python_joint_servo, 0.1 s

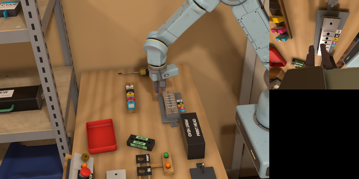R joints 4 25 -10 115 -7 48 43, 493 -97 950, 0 -1 -100, -96 -29 0, 16. Torso joints 496. Base. Camera 592 1047 1755, -1 -82 -57, -100 5 -7
arm.servo_j([0.075, 0.431, -0.181, 2.001, -0.116, 0.833, 0.745])
arm.gripper.move(0.016)
torso.move(0.496)
base.move(0.000, 0.000, 0.000)

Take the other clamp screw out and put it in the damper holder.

arm.servo_j([-0.062, 0.417, -0.305, 2.052, -0.036, 0.813, 1.158])
